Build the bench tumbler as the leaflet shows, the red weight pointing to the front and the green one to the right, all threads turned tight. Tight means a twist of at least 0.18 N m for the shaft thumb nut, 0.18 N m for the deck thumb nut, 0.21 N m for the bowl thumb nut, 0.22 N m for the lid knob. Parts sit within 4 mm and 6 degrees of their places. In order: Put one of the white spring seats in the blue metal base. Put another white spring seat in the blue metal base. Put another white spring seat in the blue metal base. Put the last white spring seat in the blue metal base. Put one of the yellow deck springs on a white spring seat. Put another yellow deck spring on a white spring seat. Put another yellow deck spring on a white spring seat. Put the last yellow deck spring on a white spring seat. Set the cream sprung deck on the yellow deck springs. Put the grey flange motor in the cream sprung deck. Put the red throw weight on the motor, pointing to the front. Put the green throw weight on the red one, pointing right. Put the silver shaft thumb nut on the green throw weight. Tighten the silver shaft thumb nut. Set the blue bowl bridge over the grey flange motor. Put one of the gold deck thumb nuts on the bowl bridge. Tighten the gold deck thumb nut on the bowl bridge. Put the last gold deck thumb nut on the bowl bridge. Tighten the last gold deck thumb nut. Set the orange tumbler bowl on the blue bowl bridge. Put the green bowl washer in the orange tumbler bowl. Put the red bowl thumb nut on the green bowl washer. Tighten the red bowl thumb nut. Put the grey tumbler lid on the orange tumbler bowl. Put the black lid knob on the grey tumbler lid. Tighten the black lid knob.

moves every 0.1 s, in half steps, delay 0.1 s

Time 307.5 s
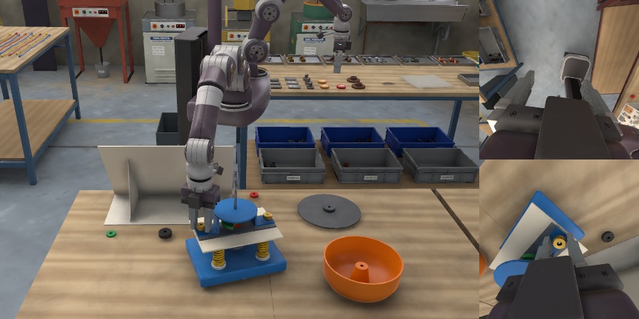C526 R478691531499600499402500522032e487598590 L609644764501600500478500402094e551549759

R499498503500384500500
R499496503500384500500
R499498503500384500500
R498498501500384500500
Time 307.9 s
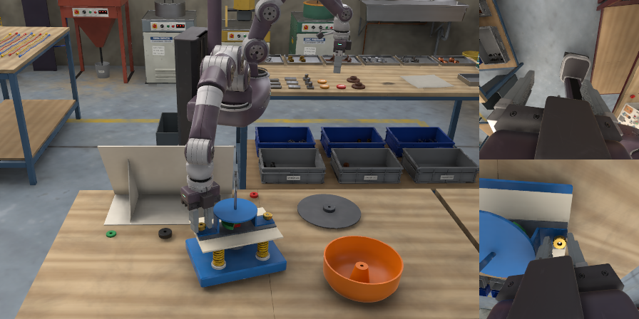C526 R478690532499600500422499437032e487598590 L609644764501600500478500402094e551549759

R498498501500384500500
R499498503500384500500
R499498503500384500500
R499496503499384498500
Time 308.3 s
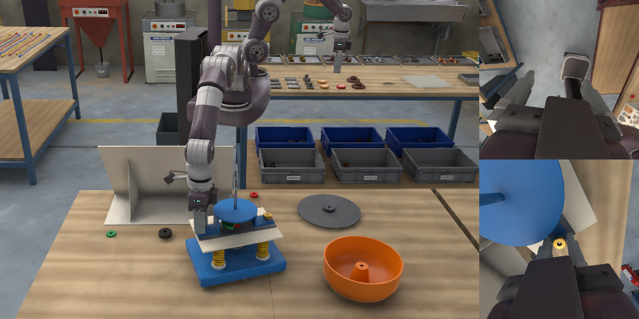C526 R478691532499600500500500400032e487598590 L609644764501600500478500402094e551549759

R501496502499384498500
R498498501498384501500
R498498501498384501500
R499498503500412500468
